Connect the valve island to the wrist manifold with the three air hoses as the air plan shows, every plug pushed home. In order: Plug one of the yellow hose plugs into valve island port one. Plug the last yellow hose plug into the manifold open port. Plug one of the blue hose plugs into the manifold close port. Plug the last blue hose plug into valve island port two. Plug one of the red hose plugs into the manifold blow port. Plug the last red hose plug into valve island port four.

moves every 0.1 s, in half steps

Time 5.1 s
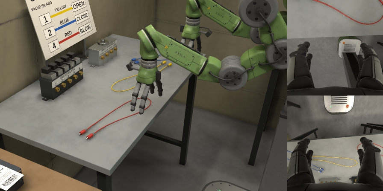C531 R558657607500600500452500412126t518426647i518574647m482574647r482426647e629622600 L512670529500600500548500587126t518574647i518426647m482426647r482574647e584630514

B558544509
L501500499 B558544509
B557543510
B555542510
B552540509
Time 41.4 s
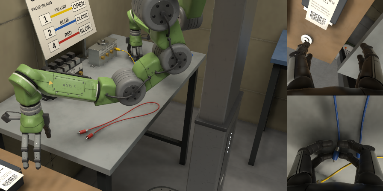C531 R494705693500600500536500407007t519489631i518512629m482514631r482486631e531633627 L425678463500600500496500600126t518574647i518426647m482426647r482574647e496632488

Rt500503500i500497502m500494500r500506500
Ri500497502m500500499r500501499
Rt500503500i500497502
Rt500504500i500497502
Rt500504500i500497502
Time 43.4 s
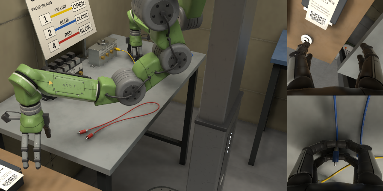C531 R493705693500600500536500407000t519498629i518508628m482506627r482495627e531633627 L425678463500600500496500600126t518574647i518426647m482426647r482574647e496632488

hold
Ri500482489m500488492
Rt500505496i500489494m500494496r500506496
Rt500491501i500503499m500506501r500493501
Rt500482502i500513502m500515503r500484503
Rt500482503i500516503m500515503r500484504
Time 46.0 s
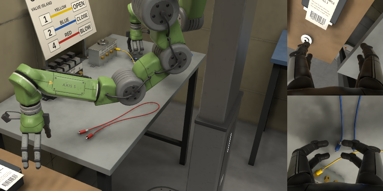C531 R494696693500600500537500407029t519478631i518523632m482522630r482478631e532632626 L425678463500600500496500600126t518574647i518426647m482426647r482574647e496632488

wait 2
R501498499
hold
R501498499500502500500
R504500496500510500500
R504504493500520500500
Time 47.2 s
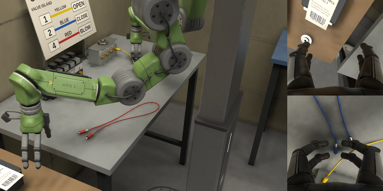C531 R495700690500600500501500400027t519478631i518522630m482522630r482478631e533635623 L425678463500600500496500600126t518574647i518426647m482426647r482574647e496632488

R503520511500510500500t500505497i500491496m500491496r500509496
R502514518500508500500t500503500i500497500m500497500r500503500
R502510518501510501500t500503499i500494498m500494498r500506498
R502510515501508501500t500499502i500501502m500501502r500499502
R502514510t500501500i500497500m500497500r500503500
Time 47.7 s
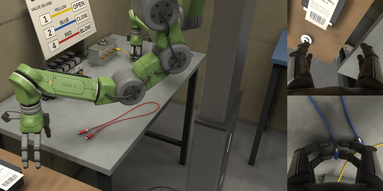C531 R495705694500600500492500400017t519482629i518515629m482516629r482485629e532634627 L425678463500600500496500600126t518574647i518426647m482426647r482574647e496632488

R500508503500502500500t500506497i500491496m500491496r500510496
Rt500502501i500499501m500499501r500501501
R503500497t500504502i500497502m500502502r500498502
Ri500499504r500497502
Rt500504501
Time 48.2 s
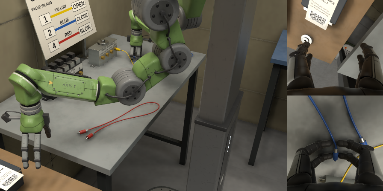C531 R495706695500600500491500400008t519487630i518511630m482515630r482486630e532634627 L425678463500600500496500600126t518574647i518426647m482426647r482574647e496632488

Rt500504500i500495500
Rt500504500i500495500
Rt500504500i500495500
Rt500504500i500495500
Ri500495500
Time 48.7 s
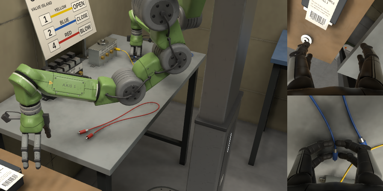C531 R495705695500600500491500400000t519491631i518507631m482516631r482485631e532634627 L425678463500600500496500600126t518574647i518426647m482426647r482574647e496632488

Rt500501499i500496498m500496499r500504499
Rt500506495i500488492m500488494r500512494
Rt500511491i500482486m500481489r500518489
Rt500513491i500480486m500481488r500519488
hold
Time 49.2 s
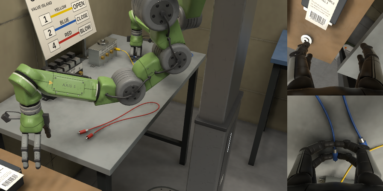C531 R495706694500600500491500400000t519494628i518503628m482512629r482488629e532634627 L425678463500600500496500600126t518574647i518426647m482426647r482574647e496632488

Rm500483490r500518490
hold
hold
Rm500482490
hold
hold
Ri500482488
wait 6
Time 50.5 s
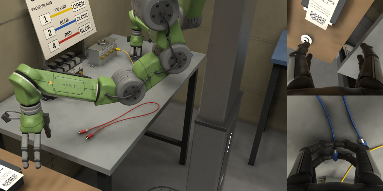C531 R495706694500600500491500400000t519494629i518504629m482512629r482488629e532634627 L425678463500600500496500600126t518574647i518426647m482426647r482574647e496632488

R500482500
R500466497
R493452490500504500500m500482489r500519489
R483452474500508500500
R467466456500512500500t500511493
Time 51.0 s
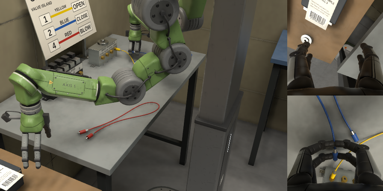C531 R493696691500600500487500401000t519494629i518504629m482512629r482488629e532634625 L425678463500600500496500600126t518574647i518426647m482426647r482574647e496632488

R455488440500516500500
R449498434500518500500
R449500431499520499500
R449500434497520500500
R449500434499518501500
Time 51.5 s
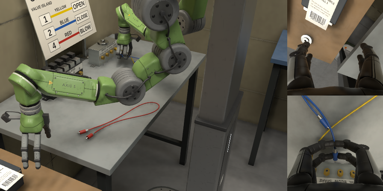C531 R479696674500600500470500405000t519494629i518504629m482512629r482488629e530637616 L425678463500600500496500600126t518574647i518426647m482426647r482574647e496632488

R451500436499518501500
R455500440500518500500
R466498455500514500500
R477500468499508501500
R489500482499504501500
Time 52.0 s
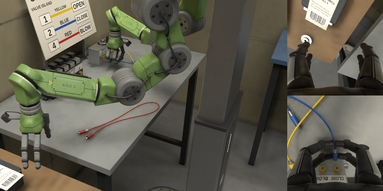C531 R469696661500600500458500409000t519494629i518504629m482512629r482488629e527638610 L425678463500600500496500600126t518574647i518426647m482426647r482574647e496632488

R498500493
R501498499
hold
hold
hold
R487500505500502500500
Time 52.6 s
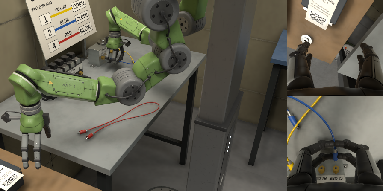C531 R469696661500600500458500409000t519494629i518504629m482512629r482488629e527638610 L425678463500600500496500600126t518574647i518426647m482426647r482574647e496632488

R475500512
R472498512
R476498511
R479498511
R482498508
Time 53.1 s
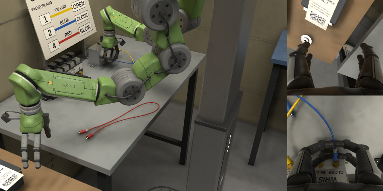C531 R462696664501600500457500410000t519494629i518504629m482512629r482488629e521635614 L425678463500600500496500600126t518574647i518426647m482426647r482574647e496632488

R482496508
R479496511
R474494514
R470494515
R477496514t499512492
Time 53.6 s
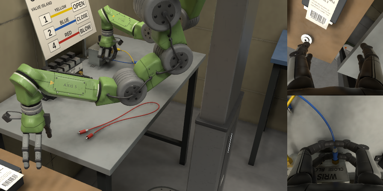C531 R459696665500600500457500410000t519494629i518504629m482512629r482488629e517633616 L426678462500600500496500600126t518574647i518426647m482426647r482574647e495632488

R481494512501500501500
R486496509
R495496506
R501498501
R507498498
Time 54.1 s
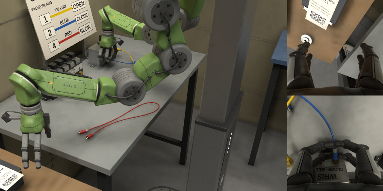C531 R460696665500600500457500410000t518494629i518504629m482512629r482488629e519634615 L425678463500600500496500600126t518574647i518426647m482426647r482574647e495632488

hold
R504498498
hold
hold
R500498500
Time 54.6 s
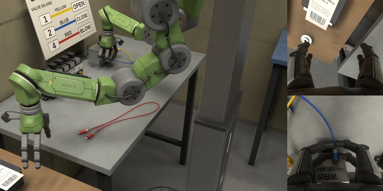C531 R460696665500600500457500410000t518494629i518504629m482512629r482488629e519634615 L425678463500600500496500600126t518574647i518426647m482426647r482574647e496632488

R499498501t500506495i500489492m500487493r500513493
Rt500496499i500504498m500498498r500502498
R500496500t500488502i500514501m500506501r500494501
R504482498t500487503i500516502m500507501r500493501
R513466495t501489502i500515502m500507502r500492502
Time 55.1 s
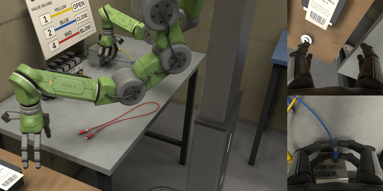C531 R460694665500600500457500410018t518482631i518516630m482517630r482483630e519634615 L425678463500600500496500600126t518574647i518426647m482426647r482574647e496632488

R532462486t501496500i500506501m500504501r500496501
R554468476500498500500t500501499i500501500m500501500r500499500
R580480475500488500500t500499500i500502500m500503500r500498500
R598492485499476499500t500498500i500502500
R598504514499454499500
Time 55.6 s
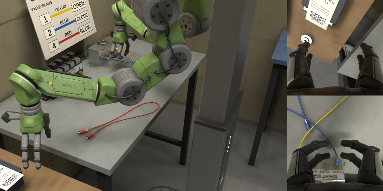C531 R476688660499600501465500406026t519479631i518521631m482521631r482479631e532638608 L425678463500600500496500600126t518574647i518426647m482426647r482574647e496632488

R587512544499436499500
R576516559500426497500
R569516561500426497500e515482519 Le500502500
R562514557501432499500
R553514549501442499500
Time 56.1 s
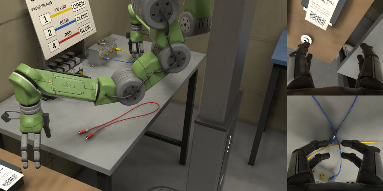C531 R497692676500600499532500405028t519478631i518522631m482522631r482478631e538635611 L425678463500600500496500600126t518574647i518426647m482426647r482574647e495633488

R535520530501464499500
R518522513503482500500
R506516503
R501508499
R501502499500500500500
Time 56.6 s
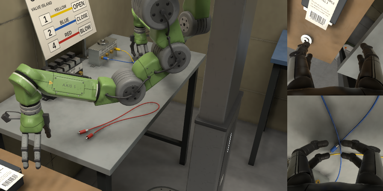C531 R500696679500600500544500410028t519478631i518522631m482522631r482478631e539636612 L425678463500600500496500600126t518574647i518426647m482426647r482574647e495633488

hold
hold
R501496499500512500500
R503494497500524500500
R501492496500538500500
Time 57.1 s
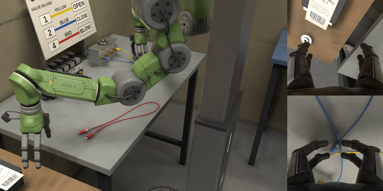C531 R500696679500600500533500406028t519478631i518522631m482522631r482478631e539636612 L425678463500600500496500600126t518574647i518426647m482426647r482574647e496633488

R501490493500550500500
R498488490500560500500
R498488490500566500500
R498490490500562500500
R497494492500552500500
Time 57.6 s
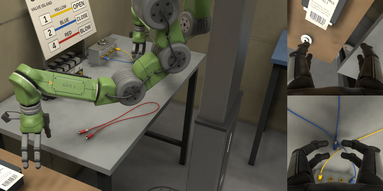C531 R499693676500600500479500402028t519478631i518522631m482522631r482478631e539637611 L425678463500600500496500600126t518574647i518426647m482426647r482574647e496633488

R498508496500534500500
R501518499500516500500
R501516499
R501506499
R501502499500500500500
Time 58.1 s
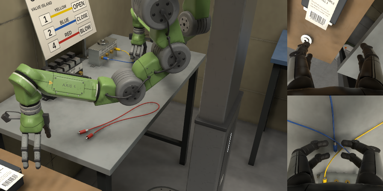C531 R499696676500600500468500405028t519478631i518522631m482522631r482478631e539639611 L425678463500600500496500600126t518574647i518426647m482426647r482574647e495633488

hold
hold
hold
R510498504500488500500t500502499i500499499m500499499r500501499
R516500509500474500500t500504498i500495498m500495498r500505498
R525502515500460500500t500503500i500498500m500497500r500503500
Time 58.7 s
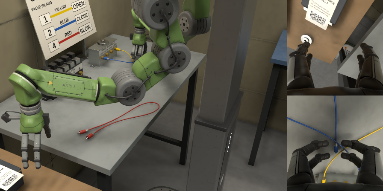C531 R500696677500600500476500403025t519480630i518521630m482521630r482480630e540638611 L425678463500600500496500600126t518574647i518426647m482426647r482574647e496633488

R529502519500450500500t500501500i500498500m500498500r500502500
R532504521500442500500t500504499i500494498m500494498r500506498
R532502521500440500500t500499500i500499500m500499500r500501500
R532502521500440500500t500502499i500495498m500495498r500505498
R531502523500440500500t500499501i500502501m500502501r500497501
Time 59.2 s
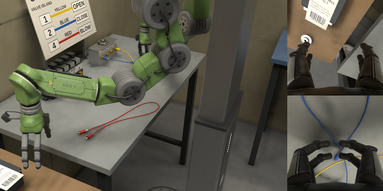C531 R508697683500600500528500404019t519482630i518517629m482516629r482484629e542637613 L425678463500600500496500600126t518574647i518426647m482426647r482574647e495633488

R529504521501440501500m500502501
R529504521501440501500i500502502
R525508517500446500500i500501501r500499501
R519512515500458500500
R512524508501474499500
